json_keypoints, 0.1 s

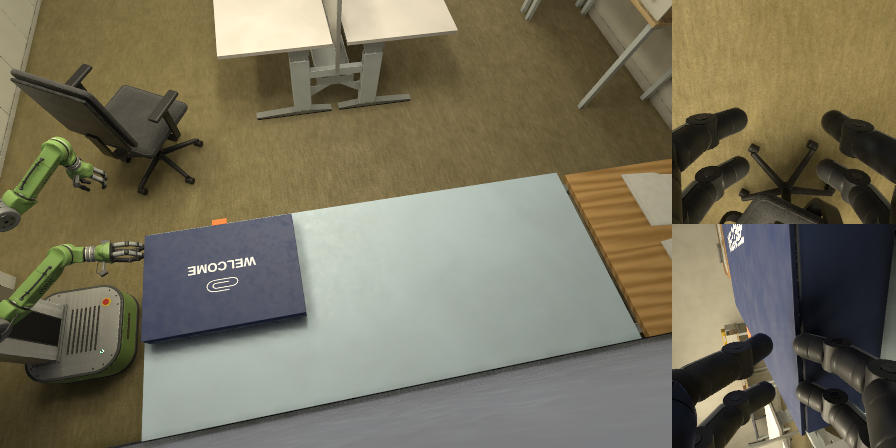R 585 116 88, 95 3 -32, -32 5 -95, 12, tips 19 -14 147, 18 14 146, -18 16 147, -18 -14 147. L 370 477 65, 0 0 -100, -100 -2 0, 47, tips 18 32 147, 18 -32 147, -18 -32 146, -18 31 146. Base. Camera 1227 -516 1459, 9 41 -91, 98 -17 2
{"right": {"points": [471.3, 112.8, 126.0, 590.3, 115.5, 103.4, 580.0, 117.3, 72.8], "thumb": [18.5, -14.4, 146.6], "index": [18.4, 14.0, 146.0], "middle": [-18.4, 15.8, 146.6], "ring": [-18.4, -14.3, 146.5]}, "left": {"points": [370.5, 476.7, 185.4, 336.7, 476.3, 65.5, 404.0, 477.3, 65.4], "thumb": [18.4, 31.5, 146.6], "index": [18.4, -31.8, 146.6], "middle": [-18.4, -31.8, 146.4], "ring": [-18.4, 31.3, 146.2]}, "base": [0.0, 0.0, 0.000]}

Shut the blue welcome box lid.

{"right": {"points": [468.3, 112.6, 123.2, 587.7, 115.3, 102.0, 576.5, 117.2, 68.6], "index": [18.4, 16.6, 146.9], "middle": [-18.4, 14.1, 145.8], "ring": [-18.4, -14.8, 146.1]}, "left": {"points": [370.4, 476.6, 185.4, 336.8, 476.4, 65.4, 403.7, 477.4, 65.4], "thumb": [18.4, 31.0, 146.1], "index": [18.4, -32.4, 145.9], "ring": [-18.4, 31.5, 146.2]}, "base": [0.1, 0.0, 0.000]}
